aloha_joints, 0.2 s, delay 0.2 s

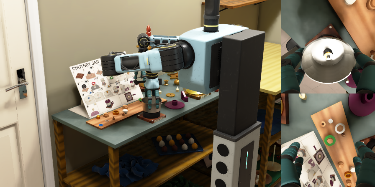R joints 69 24 -71 74 -111 94 69, 549 -119 130, 0 0 -100, -92 38 0, 112, tips 18 -65 131, 19 64 131, -19 64 132, -19 -64 132. L joints 77 20 -98 105 -106 80 48, 380 2 86, 2 -2 -100, 78 -62 3, 91, tips 19 54 132, 19 -53 132, -19 -53 132, -19 53 132. Torso joints 736. Base. Camera -919 1446 887, 64 -67 -36, -73 -69 -1
[1.344, 0.351, -1.708, 1.830, -1.853, 1.399, 0.843, 0.81, 0.019, 0.054, 0.132, 0.019, -0.053, 0.132, -0.019, -0.053, 0.132, -0.019, 0.053, 0.132, 1.207, 0.416, -1.241, 1.299, -1.940, 1.637, 1.208, 1.00, 0.018, -0.065, 0.131, 0.019, 0.064, 0.131, -0.019, 0.064, 0.132, -0.019, -0.064, 0.132, 0.736, 0.000, 0.000, 0.000]

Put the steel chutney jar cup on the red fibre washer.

[1.344, 0.351, -1.708, 1.830, -1.851, 1.400, 0.842, 0.68, 0.019, 0.046, 0.134, 0.020, -0.040, 0.134, -0.018, -0.041, 0.134, -0.018, 0.040, 0.134, 1.207, 0.417, -1.241, 1.301, -1.940, 1.637, 1.209, 0.92, 0.018, -0.056, 0.131, 0.019, 0.056, 0.131, -0.019, 0.055, 0.131, -0.019, -0.057, 0.131, 0.736, 0.000, 0.000, 0.000]
